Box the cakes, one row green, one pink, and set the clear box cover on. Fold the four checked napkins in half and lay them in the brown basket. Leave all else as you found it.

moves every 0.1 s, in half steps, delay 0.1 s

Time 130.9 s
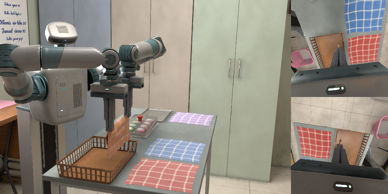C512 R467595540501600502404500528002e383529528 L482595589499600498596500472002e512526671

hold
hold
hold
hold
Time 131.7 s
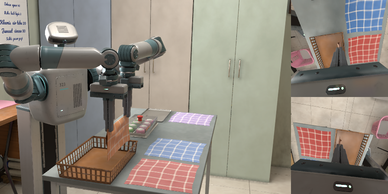C512 R467595540501600502404500528002e382529528 L481595589499600498596500473002e512526670

hold
hold
hold
hold
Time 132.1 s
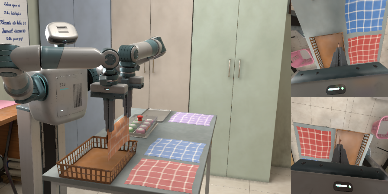C512 R467595540501600502404500528002e382529528 L482595589499600498596500473002e512526671

hold
R500502503 L498502504
R500508503 L500506503e497500497
R500516503 L500516503
R501524501e507508499 L501524501
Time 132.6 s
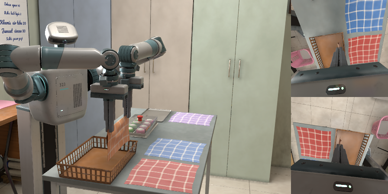C512 R467596540501600502404500528002e383529528 L482596589499600498596500473002e512526671

R501532501 L501532501
R503538500 L503538503
R503540500 L503540503
R501540501 L503540503
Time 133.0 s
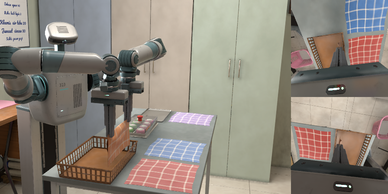C512 R468601540500600502404500528002e383531528 L482601589499600498596500473002e512528670

R501538501 L501538501
R500534503499498499500 L500534503
R497530503 L497528503499500499500
R493524504 L494524505500500497500
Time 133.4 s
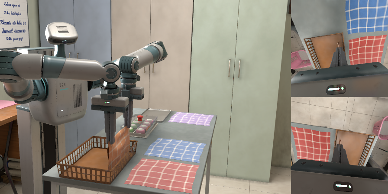C512 R468608539501600502404500528002e384534526 L482608589499600498596500473002e514531669

R487520506499500496500 L487520506499500496500
R481518509498500494500 L481520509498500494500
R477516510498500494500 L477518510498500494500
R472514511499500493500 L472516511498500491500
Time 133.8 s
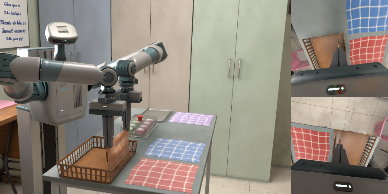C512 R466612540503600501404502527002e381536525 L480611590502600497596498473002e514532669

R472514511498500491500 L472514511498500491500
R471512510498500491500e459506490 L470512511498500491500
R468512512496500490500 L468512512496500490500
R465510512496500490500 L467512514498500489500
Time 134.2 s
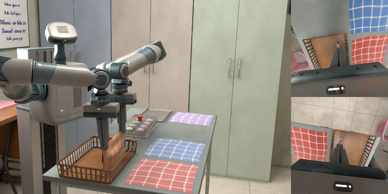C512 R462614541507600500404507527002e375537523 L476614591506600496596493473002e512531667

R464512513497500487500 L464512513497500487500
R462514512497500487500 L464514513497500487500
R461518513497500487500 L461518513497500487500
R461520513498500489500 L461520513497500487500
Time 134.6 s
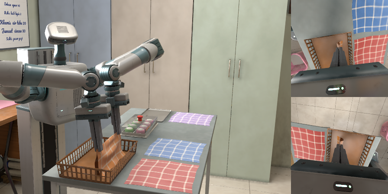C512 R456616543514599498405514527002e367539522 L470616593513599495595486473002e509528664

R459524515497500487500 L459524515497500487500
R457526514497500487500 L458528516497500487500
R457528514497500487500 L458530516496500490500e465490467
R459528515496500490500 L459528515496500490500e465492467
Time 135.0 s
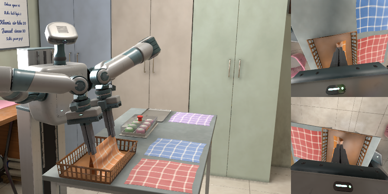C512 R450621545521598496406521527002e357543520 L464620594520598493594478473002e504526660

R468522512498500491500 L468522512498500491500
R477516510 L477516510
R487508506499500496500 L487510506499500496500
L494504505
